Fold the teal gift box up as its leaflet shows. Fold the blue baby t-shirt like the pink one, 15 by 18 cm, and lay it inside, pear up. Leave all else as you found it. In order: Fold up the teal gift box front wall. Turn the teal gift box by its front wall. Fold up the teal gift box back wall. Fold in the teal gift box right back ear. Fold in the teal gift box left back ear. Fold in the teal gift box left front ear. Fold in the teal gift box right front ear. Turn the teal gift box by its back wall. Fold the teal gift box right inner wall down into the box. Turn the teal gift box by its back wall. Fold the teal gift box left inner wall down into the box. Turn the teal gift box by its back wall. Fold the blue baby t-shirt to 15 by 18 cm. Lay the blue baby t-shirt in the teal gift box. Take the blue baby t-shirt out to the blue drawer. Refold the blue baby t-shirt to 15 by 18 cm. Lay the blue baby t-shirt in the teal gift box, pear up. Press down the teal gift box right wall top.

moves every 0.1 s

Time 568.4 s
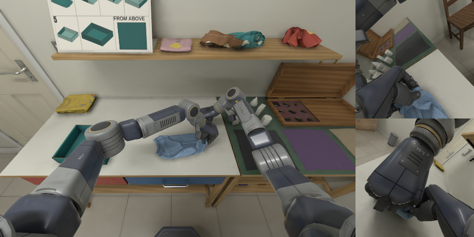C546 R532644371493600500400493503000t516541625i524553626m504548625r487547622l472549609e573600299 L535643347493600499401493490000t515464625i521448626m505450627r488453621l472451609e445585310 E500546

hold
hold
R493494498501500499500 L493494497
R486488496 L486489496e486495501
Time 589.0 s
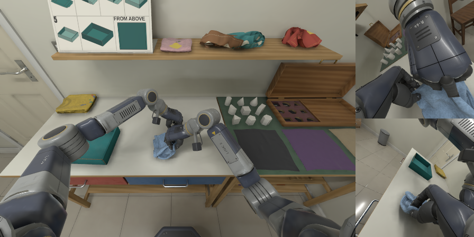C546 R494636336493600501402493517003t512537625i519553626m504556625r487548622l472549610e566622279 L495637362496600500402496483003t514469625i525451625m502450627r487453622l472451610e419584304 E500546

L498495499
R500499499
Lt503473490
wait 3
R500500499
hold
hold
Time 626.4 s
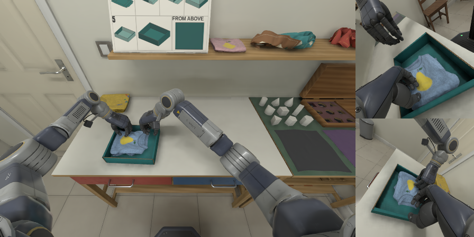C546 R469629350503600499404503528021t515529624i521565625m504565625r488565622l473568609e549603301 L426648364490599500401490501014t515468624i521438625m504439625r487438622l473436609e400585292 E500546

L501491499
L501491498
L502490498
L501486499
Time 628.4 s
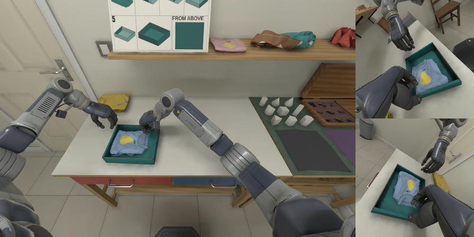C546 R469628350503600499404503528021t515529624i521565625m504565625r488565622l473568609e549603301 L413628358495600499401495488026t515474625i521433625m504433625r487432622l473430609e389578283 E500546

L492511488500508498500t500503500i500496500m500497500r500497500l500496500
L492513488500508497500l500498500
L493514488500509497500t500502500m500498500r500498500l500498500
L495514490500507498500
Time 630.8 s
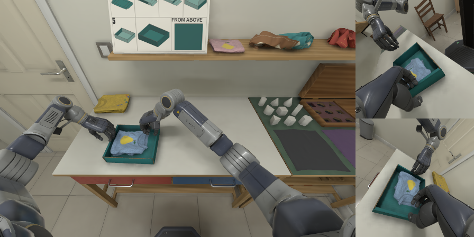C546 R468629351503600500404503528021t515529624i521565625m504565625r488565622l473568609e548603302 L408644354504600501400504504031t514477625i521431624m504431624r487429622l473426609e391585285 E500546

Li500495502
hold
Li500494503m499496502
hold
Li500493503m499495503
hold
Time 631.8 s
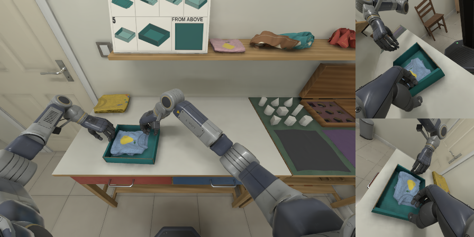C546 R468629351503600500404503528021t515529624i521565625m504565625r488565622l473568609e549603302 L408643353503600500400503504033t514477625i521430626m504428626r487429622l473426609e391585284 E500546

L501504498i501493501
L502501498
L503497498
L502494498i500497500
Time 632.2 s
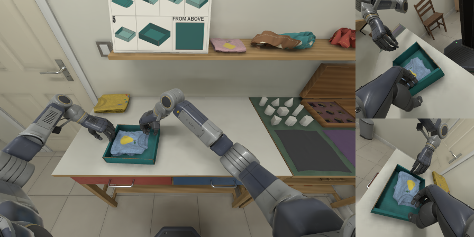C546 R469629350503600499404503528021t515529624i521565625m504565625r488565622l473568609e549603301 L409643352501600500400501504037t514477625i522423627m504426626r487429622l473426609e391585282 E500546

L501491498i499504499m500501500
R502499498t500498500i500502500m500502500r500502500l500502500 L501490498t501502500i499504499m500501499r500498500l500498500
R505498496500501501500 L500490498500498500500i500502499m500501499
R508497494500502501500t500496500i500504500m500504500r500504500l500504500 L498490497500496500500t500504500i500499499m500499499r500497500l500497500
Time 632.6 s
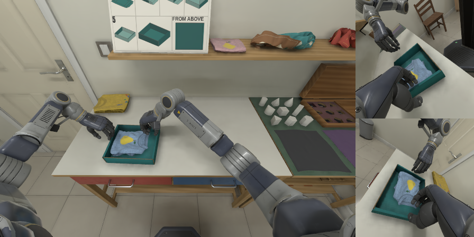C546 R469628350503600499404503529024t515527624i521566625m504567625r488567622l473569609e550604300 L408639352500600500400500503037t515478625i521427626m504426626r487427622l473425609e390584281 E500546

R510497494500502501500 L498489496500496500500t500503500e494495495
R510497493501502502500t500496500i500504500m500504500r500504500l500504500 L498489496500496500500t500503500i500497500m500497500r500497500l500497500
R511496493501503502500t500497500i500503500r500503500 L497489497500495500500t500503500i500497500r500497500l500497500
R511496492501503501500t500496500i500504500m500503500r500504500l500504500 L498488497500494500500t500504500i500497500m500497500r500496500l500497500
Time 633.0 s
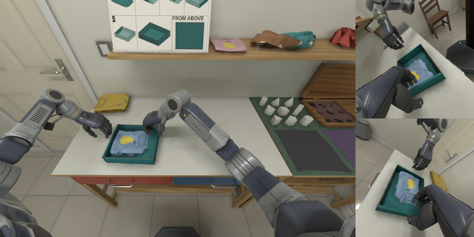C546 R473626347500600500405500532032t515523624i521570626m504571625r488571622l473573609e554607298 L407634351500600500400500496043t515482625i521424625m504424625r487424622l473422609e387582278 E500546

R511496492501503501500t500496500i500504500m500503500r500504500 L497488496500494500500t500504500i500497500m500497500l500497500
R511496492500502502500t500496500i500504500m500504500l500503500 L497488495500495500500i500497500m500497500r500497500l500497500
R512496492500502502500t500496500i500504500m500504500r500504500l500504500 L496489495500494500500t500503500i500496500m500496500r500496500l500496500
R512495492501503501500t500496500i500503500m500504500 L496490495501494499500t500503500
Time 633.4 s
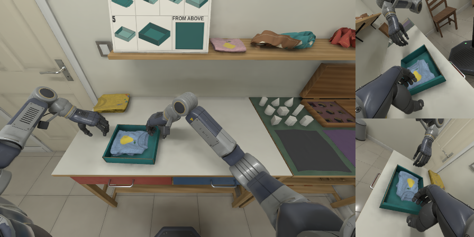C546 R478625344498600501407498536041t515519624i521575626m504575625r488575622l473577610e558610295 L405629349500600500401500487051t515486625i521420625m504420625r487420622l473417609e384581274 E500546

R512496492501503501500t500495500i500504500m500505500r500505500l499505500 L495492494501494499500t500504500i500496500m500496500r500496500l500496500
R512496492501503502500m500503500 L495493493501494498500t500504500
R512496492501503502500t501495500i500505500m500505500r500505500l500505500 L495493492501493498500t500505500i500496500m500496500r500496500
R512495491501503501500m500503500 L495493492501493498500i500497500l500497500
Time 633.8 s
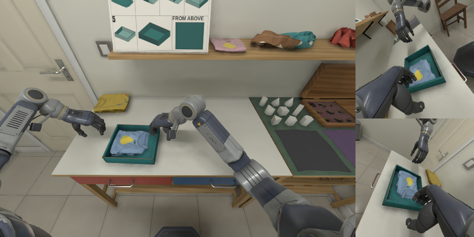C546 R483623341496600503409495540051t515514624i521580626m504580625r487581622l472583610e561614291 L402626347503600502403503477060t515491625i521416625m504416625r487415622l473413609e382582268 E500546

R512495491500503501500t500494500i500506500m500505500r500505500l500505500 L495494493501493498500t500505500i500495500m500495500r500495500l500496499e495499489
R513495492500503502500t500497500i500503500m500503500l500503500 L494494493501493498500l500498500
R513496491501503502500t500494500i500506500m500506500r500506500l500504499 L494493492501493498500t501505500i500495500m500495500r500495500l500497499
R513496491501503502500t500497500i500503500m500503500r500503500 L495493492501494498500t501504500i500496500m500496500r501496500l499495498
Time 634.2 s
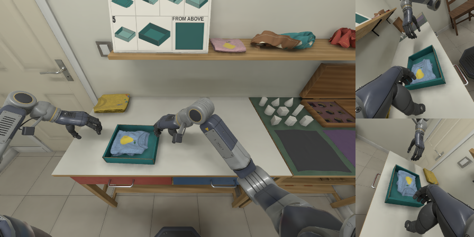C546 R488621338493600504411492544062t515508624i521585626m504585625r487586622l473588609e564617287 L400624344506600503406506467070t515496625i521411625m504411625r487410622l473410609e380583262 E500546

R513495491501503502500t500494500i500506500m500506500r500506500l500505498 L494493492501494498500t500504500i500496500m500496500r501496500l500495498
R513495492501503501500t500496500i500503500m500503500r500503500l500503499 L494494493501493498500t500504500i500496500m500496500r500496500l500495498
R512496491500503501500t500494500i500506500m500506500r500506499l500505498 L494494493500493498500t500504500i500496500m500496500r500496500
R512496491501503502500i500503500m500503500r500503499l500503499 L495494493500493498500t500504500i500496500m500496500r500496500l499495498
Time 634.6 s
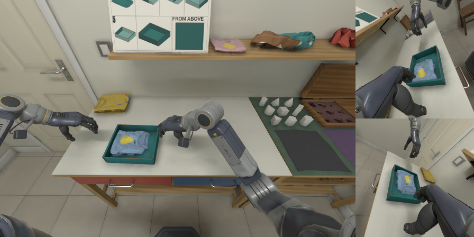C546 R493619334491599506413489548074t515502624i521591626m504591625r487592622l473593608e567620283 L397621341508600505410510458081t515501625i521405626m504405626r488405622l473404607e379584257 E500546

R512496492501503502500t500494500i500506500m500506500r500506500l500504499 L495494492501494498500t500504500i500496500m500496500r500496499
R512495492501502501500t500496500i500503500m500504500r500503500 L495494492501494499500t500505500i500496500m500495500r500495499l500496498
R512495492500502501500t500495500i500505500m500506500r500505500l500504498 L495493493501494499500
R511496492500503502500r500504500 L495494494501494498500t500503500i500497500m501496500r500496500l500497498
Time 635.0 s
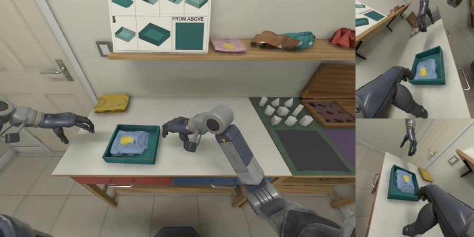C546 R497617331489599508415487552086t515496624i521597626m504597625r487597622l473596606e568622278 L394618339510599507415512449092t515507625i521400625m503400626r488399621l472400605e378585251 E500546

R511496492501503502500t500496500i500505500m500505500r500505500l499505497 L495494494501494498500
R511496492501502501500t500496500r500504500l499505498 L495494493501494498500t500503499i500497499m500496500r500497500l499497498
R511496493501502501500t500496499i500504499m500504500r500504500l499505497 L496494493501494499500r500498500l499496498
R510496493501502501500t500497499m500504500r500504500 L496495494501495499500t500504499i500497499m500497500r500497500l499494497
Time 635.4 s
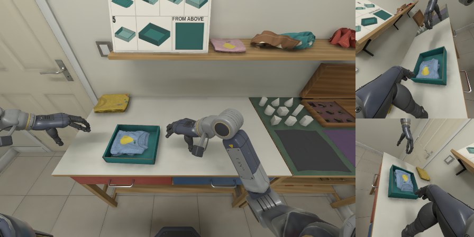C546 R502616328487599509418484555096t515491624i522603625m504602625r487603622l472601604e569625274 L392616336512599510420515442096t515510624i521399626m504396626r487396621l472400605e378587246 E500546

R509497493500502501500t500497499i500503499m500504500r500504500l500503498 L496495494500495498500e499498491
R509498494500502501500 L497495495500495498500
R506498496 L498497496i500498499
hold
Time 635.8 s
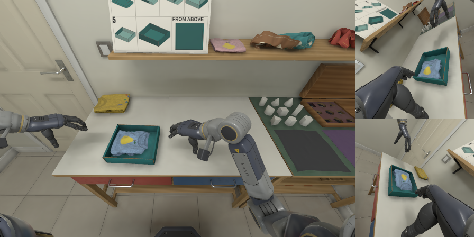C546 R505615326486598510419483557096t515488623i522606624m504606625r487607622l472604602e569626271 L390615335514598511424517437096t515512623i521396625m504394626r487393621l472395602e378587243 E500546

hold
hold
hold
hold
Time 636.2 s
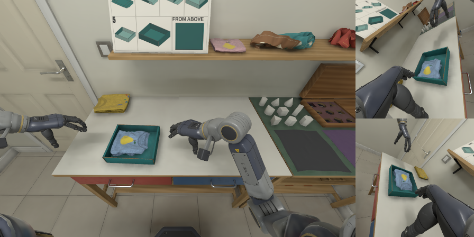C546 R505615326486598510419483557096t515488623i522606624m504606625r487607622l472604602e569626271 L390615335514598511424517437096t515512623i521399626m504394626r487393621l472395602e378587243 E500546

hold
hold
hold
hold
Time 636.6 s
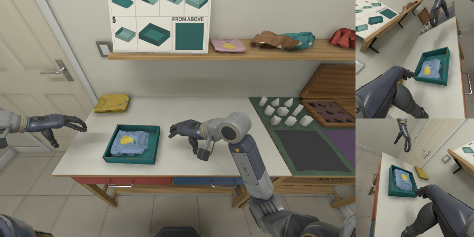C546 R505615326486598510419483557096t515488623i522606624m504606625r487607622l472604602e569626271 L390615335514598511424517437096t515512623i521399626m504394626r487393621l472395602e378587243 E500546

hold
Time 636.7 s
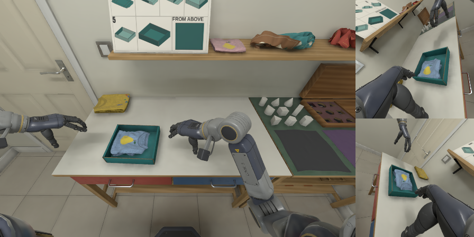C546 R505615326486598510419483557096t515488623i522606624m504606625r487607622l472604602e569626271 L390615335514598511424517437096t515512623i521399626m504394626r487393621l472395602e378587243 E500546

hold
hold
hold
hold
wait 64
done
